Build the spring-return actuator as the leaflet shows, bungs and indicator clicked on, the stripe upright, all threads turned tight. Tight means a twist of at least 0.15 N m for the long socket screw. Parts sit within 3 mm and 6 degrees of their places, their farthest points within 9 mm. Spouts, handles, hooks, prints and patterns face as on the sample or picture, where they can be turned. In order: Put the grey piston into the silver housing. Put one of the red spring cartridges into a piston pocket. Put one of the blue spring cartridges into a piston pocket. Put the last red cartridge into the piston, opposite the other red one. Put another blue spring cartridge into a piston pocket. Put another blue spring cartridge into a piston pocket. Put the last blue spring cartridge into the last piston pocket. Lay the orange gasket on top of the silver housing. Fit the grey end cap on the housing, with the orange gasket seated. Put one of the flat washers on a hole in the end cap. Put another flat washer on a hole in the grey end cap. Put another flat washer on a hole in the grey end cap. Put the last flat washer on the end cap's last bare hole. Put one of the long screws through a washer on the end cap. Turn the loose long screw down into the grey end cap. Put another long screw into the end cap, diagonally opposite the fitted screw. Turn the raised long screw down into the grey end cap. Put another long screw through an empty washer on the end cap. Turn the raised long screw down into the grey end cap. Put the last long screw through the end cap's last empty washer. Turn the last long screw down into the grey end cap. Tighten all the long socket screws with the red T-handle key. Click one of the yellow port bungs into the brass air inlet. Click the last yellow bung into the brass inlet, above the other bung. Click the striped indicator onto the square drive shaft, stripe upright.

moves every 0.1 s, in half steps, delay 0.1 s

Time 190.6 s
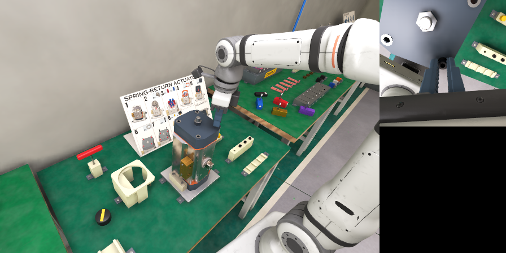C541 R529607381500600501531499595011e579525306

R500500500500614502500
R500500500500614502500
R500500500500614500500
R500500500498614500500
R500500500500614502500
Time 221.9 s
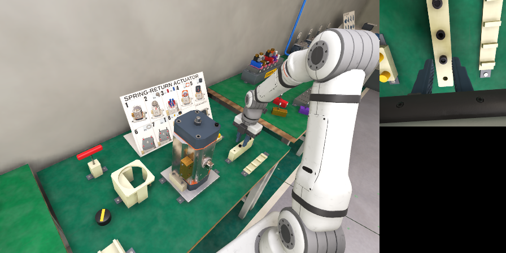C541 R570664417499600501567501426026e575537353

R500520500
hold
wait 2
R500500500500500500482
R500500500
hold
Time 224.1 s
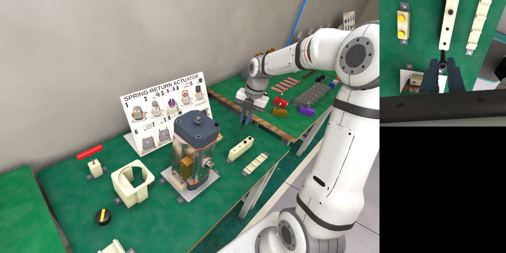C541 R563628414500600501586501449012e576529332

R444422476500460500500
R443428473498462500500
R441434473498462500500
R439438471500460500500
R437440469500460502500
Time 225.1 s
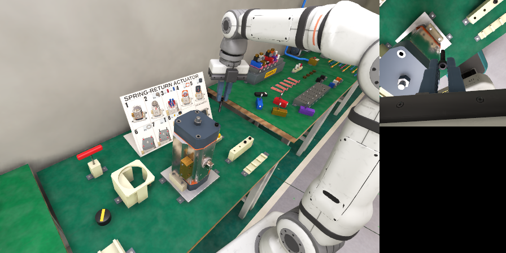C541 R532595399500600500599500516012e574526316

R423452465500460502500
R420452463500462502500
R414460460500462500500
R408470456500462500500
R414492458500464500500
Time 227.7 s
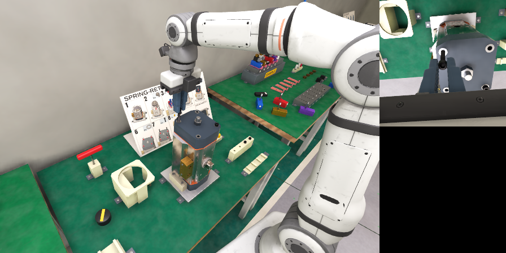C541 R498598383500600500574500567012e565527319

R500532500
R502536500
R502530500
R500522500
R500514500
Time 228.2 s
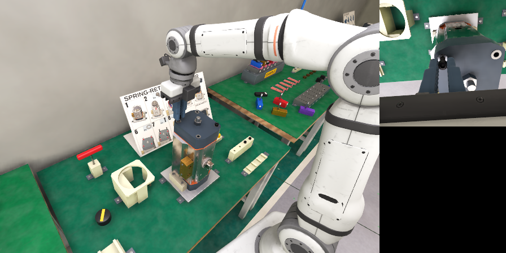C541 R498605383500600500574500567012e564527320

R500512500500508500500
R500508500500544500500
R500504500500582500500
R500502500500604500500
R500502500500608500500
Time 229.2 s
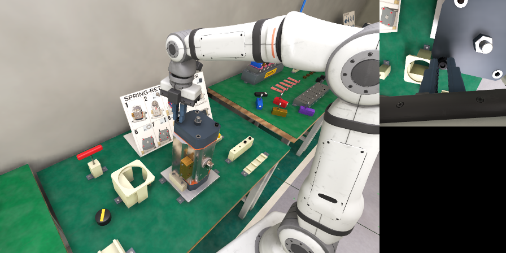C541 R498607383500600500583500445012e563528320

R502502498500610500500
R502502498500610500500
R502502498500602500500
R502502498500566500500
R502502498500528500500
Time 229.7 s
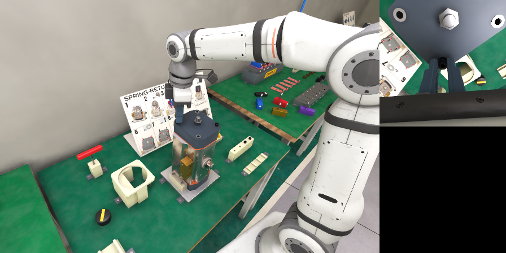C541 R498607383499600501507501400012e564528320

hold
hold
R500500500
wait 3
R500500500500500500510
R500500500500500500507
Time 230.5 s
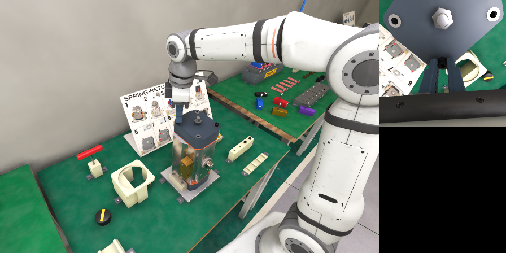C541 R498607383499600501502501400012e564528320

hold
hold
R500498500500496500500
R500500500500464500500
R502502498500422500500
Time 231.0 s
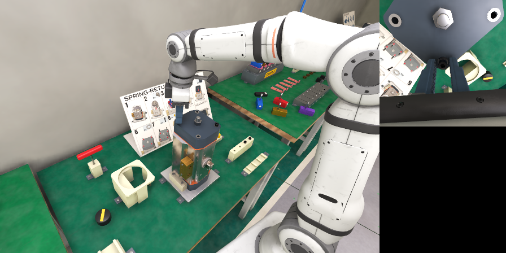C541 R498607383499600501505501400019e563528320

R502502498500394498500
R500500500500386498500
R500498500500384500500
R500498500500384500500
R500498500500386500500
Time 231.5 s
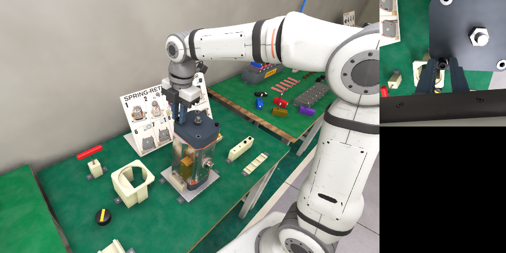C541 R498608383500600500583501444019e563528320

R500500500500386500500
R500500500500384500500
R500500500500384500500
R500498500500386500500
R500500500500386500500
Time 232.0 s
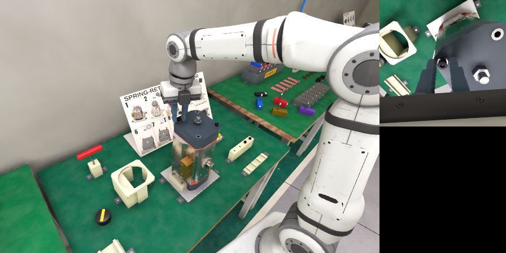C541 R498608383499600500592500540019e563528320

R500498500500384500500
R500500500500384500500
R500500500500386500500
R500500500500386500500
R500498500500384500500
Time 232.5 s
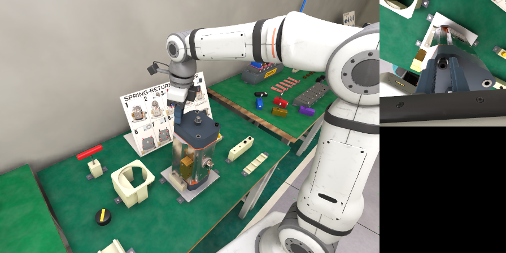C541 R498607383499600500515500599019e563528320

R500498500502384500500
R500500500502386500500
R500500500500388500500
R500500500500422500500
R500498502500464500500
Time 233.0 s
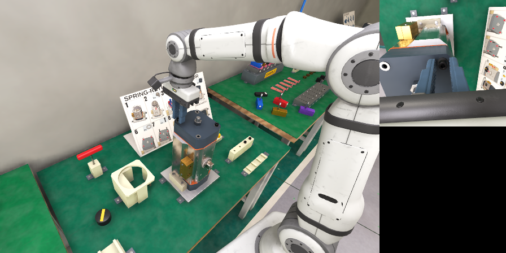C541 R498607383500600500426500567019e563528320

hold
R500500500500500500489
hold
hold
hold
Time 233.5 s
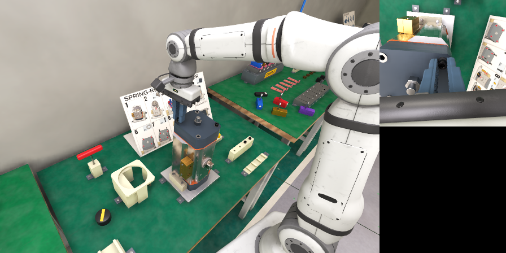C541 R498607383499600500421499561012e563528320

R500500500500502500500
R500500500500536500500
R500500500500580500490
R500500500500608500500
R500500500500614500500
R500500500500614500500
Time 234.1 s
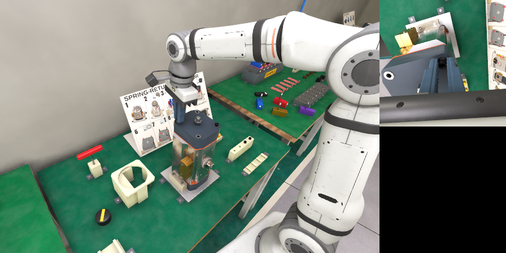C541 R498607383499600500456500590012e563528320

R500500500500614500500
R500500500500614500500
R500500500500616500500
R500500500500616500500
R500500500500616500500
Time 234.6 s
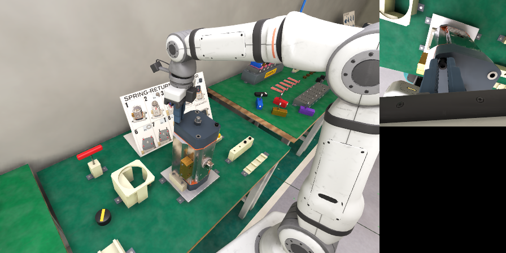C541 R498607383500600500552500585012e563528320

R500500500500614500500
R500500500500614500500
R500500500500614500500
R500500500500616500500
R500500500500616500500
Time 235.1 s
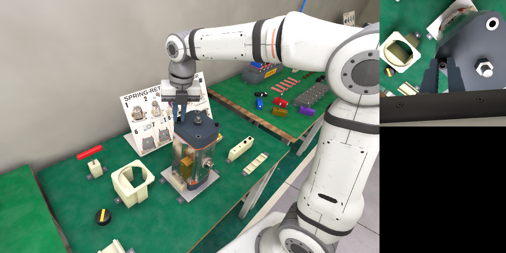C541 R498607383500600500600500501012e563528320

R500500500500616500500
R500500500500614500500
R500500500500614500500
R500500500500616500500
R500500500500614500500
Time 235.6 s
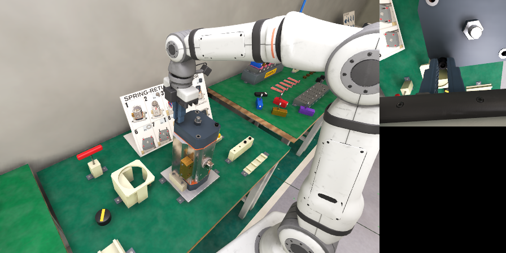C541 R498607383500600500554500416012e563528320

R500500500500578500500
R500500500500536500500
hold
hold
R500500500500498500510
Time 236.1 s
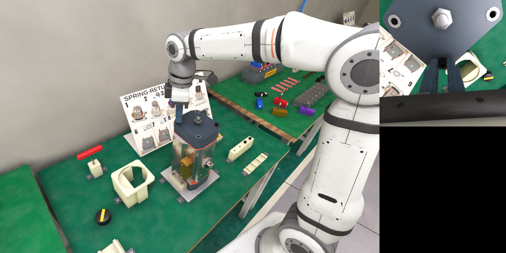C541 R498607383500600500501500400012e563528320

R500500500500498500507
hold
hold
R500500500500498500500
R500500500500464500500
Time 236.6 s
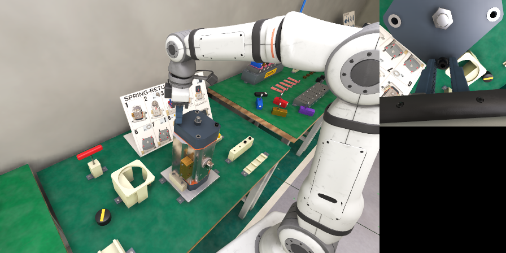C541 R498608383500600500502500400019e563528320

R500498500500422500500
R502498500500394500500
R500498500500386500500
R500500500500384500500
R500500500500384500500
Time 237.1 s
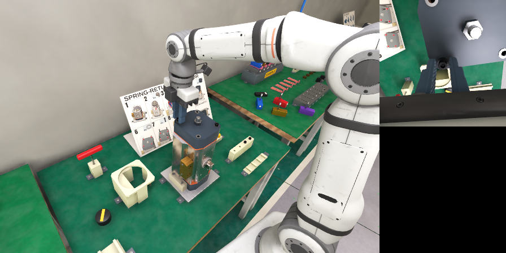C541 R498607384500600500570500428019e563528320

R500500500500384500500
R500500500500384500500
R500500500500384500500
R500500500500386500500
R500500500500386500500
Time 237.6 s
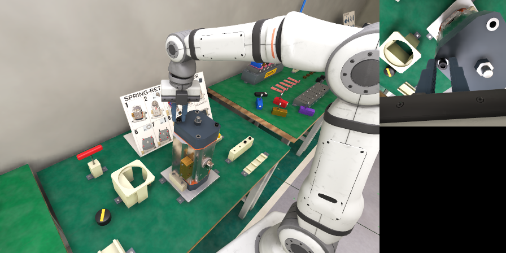C541 R498608384500600500598500521019e563528320

R500500500500384500500
R500500500500384500500
R502498500500384500500
R500498500500386500500
R500500500500386500500
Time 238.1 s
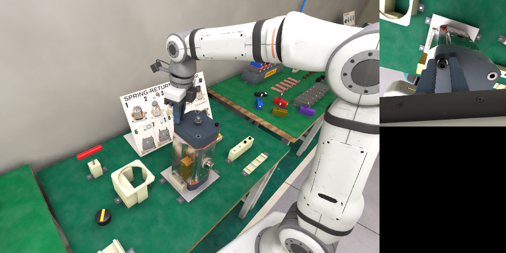C541 R498607384499600500534500594019e563528320

R500500498500384500500
R500500498500384500500
R500500500500384500500
R500500500502388500500
R500500500502422500500
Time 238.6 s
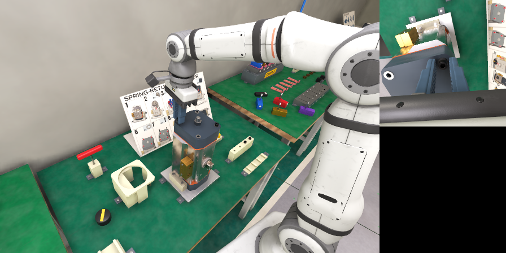C541 R498608383500600500438500579019e563528320

R500498500500464500500
hold
R500500500500500500489
hold
hold
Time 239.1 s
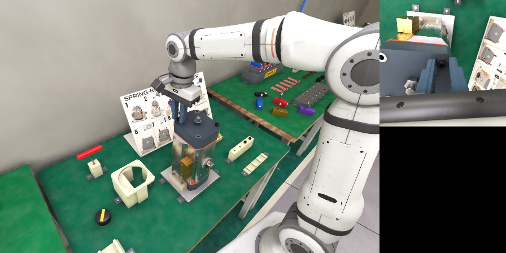C541 R498607383500600500421499561014e563528320

hold
R500500500500502500500
R500500500500536500500
R500500500500580500500
R500500500500608500500
R500500500500614500500
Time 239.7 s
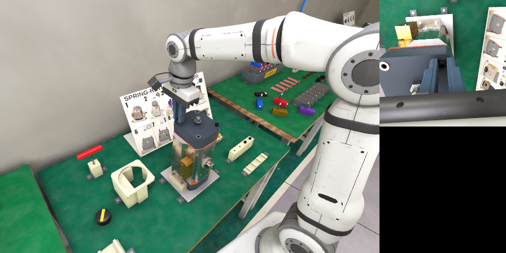C541 R498607383499600500439499579012e563528320

R500500500500614500500
R500500500500614500500
R500500500500616500500
R500500500500616500500
R500500500500614500500
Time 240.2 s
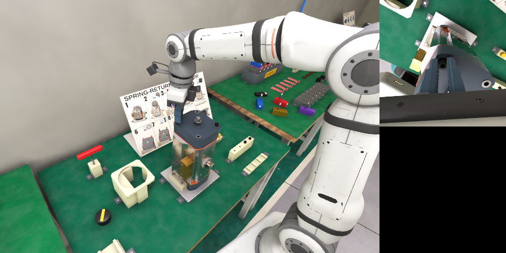C541 R498608383500600501534500594012e563528320

R500500500500614500500
R500500500500616500500
R500500500500616500500
R500500500500614500500
R500500500500614500500
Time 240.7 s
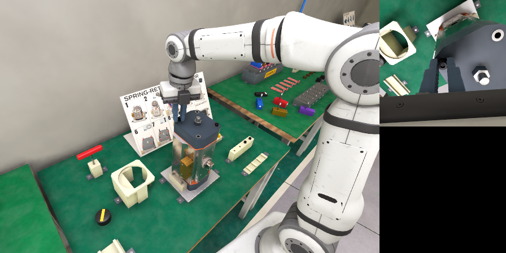C541 R498608384500600500598500522012e563528320

R500500500500616500500
R500500500500616500500
R500500500500616500500
R500500500500614500500
R500500500500614500500
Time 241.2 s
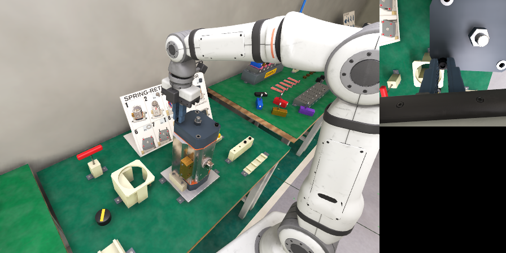C541 R498608384500600500577500436012e563528321

R500500500500612500500
R500500500500580500500
R500500500500536500500
hold
hold
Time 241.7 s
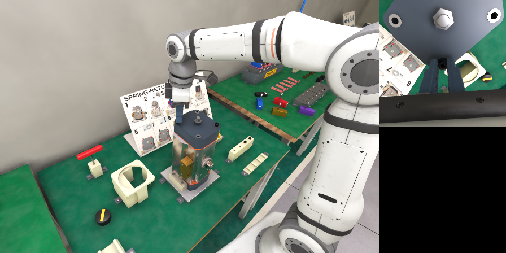C541 R498608383500600500503500400012e563528320

R500500500500500500510
R500500500500500500507
hold
hold
R500500500500498500500
R500500500500464500500
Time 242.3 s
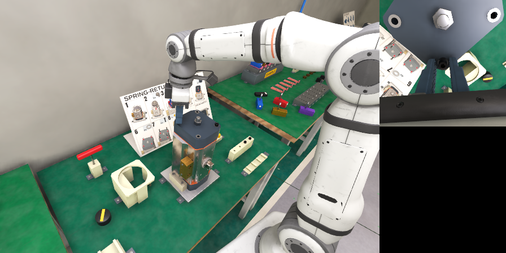C541 R498608383500600500502500400019e563528320

R500500500500420500500
R500500500500392500500
R500500500500386500500
R500498500500386500500
R500498500500386500500
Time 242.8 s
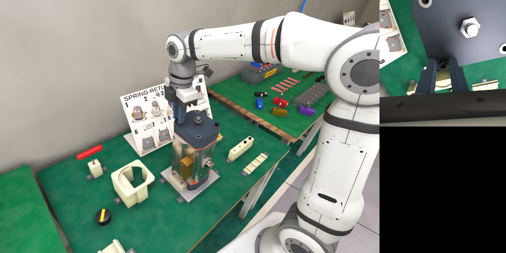C541 R498608384500600500563500422019e563528320

R500500500500386500500
R500500500500384500500
R500500500500384500500
R500500500500386500500
R500500500500386500500
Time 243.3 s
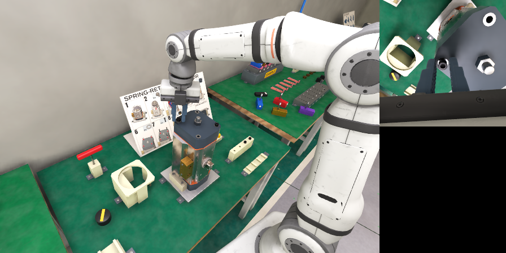C541 R498608384500600500599500512019e563528320

R500500500500386500500
R500498500500384500500
R500498500500384500500
R500500500500386500500
R500500500500386500500
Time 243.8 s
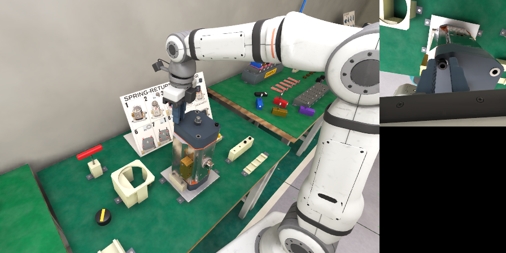C541 R498608384500600500543500590019e563528320

R500500500500386500500
R500500500500386500500
R502500498500384500500
R502500498500388500500
R500498500500422500500
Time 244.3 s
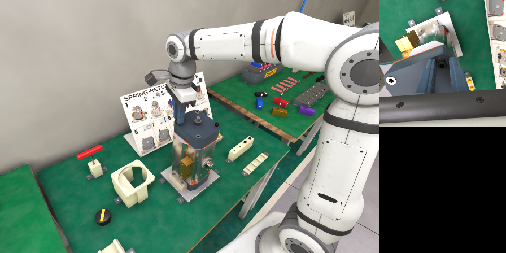C541 R498608384500600500447500585019e563528320

R500500500500464500500
R500500500
R500500500500500500489
hold
hold
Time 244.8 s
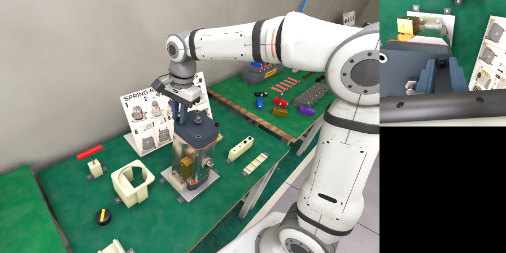C541 R498608383500600500421500561019e563528320

hold
hold
hold
R500500500502502500500
R500500500502536500490
R500500500500580500500
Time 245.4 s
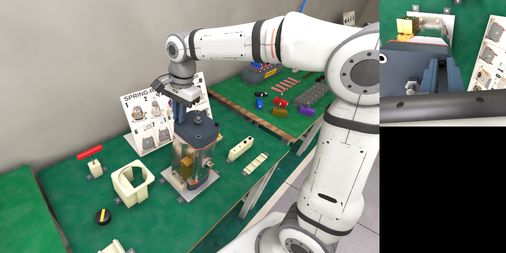C541 R498608383500600500423500563011e563528320

R500500500500608500500
R500500500500614500500
R500500500500614500500
R500500500500614500500
R500500500500614500500
